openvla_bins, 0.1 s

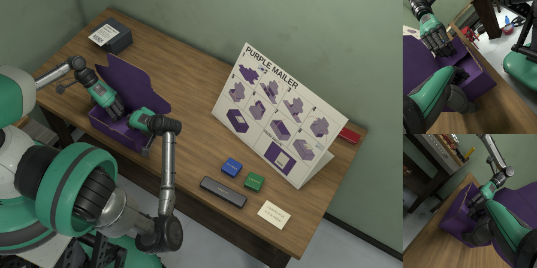R -207 -10 1486, -6 29 95, -85 -52 10, 42, tips 17 21 124, 21 76 125, 4 79 125, -12 74 122, -28 76 109. L -342 -71 1579, 2 55 84, -80 -49 34, 62, tips 15 -9 125, 21 -85 125, 3 -85 125, -13 -86 122, -27 -88 109. Base. Camera 2103, 0 -54 -84

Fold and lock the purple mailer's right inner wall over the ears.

130 128 131 138 135 123 71 128 128 128 128 128 128 128 128 128 128 128 128 128 128 128 128 128 128 128 128 128 172 128 128 128 128 128 128 128 128 128 128 128 128 128 128 128 128 128 128
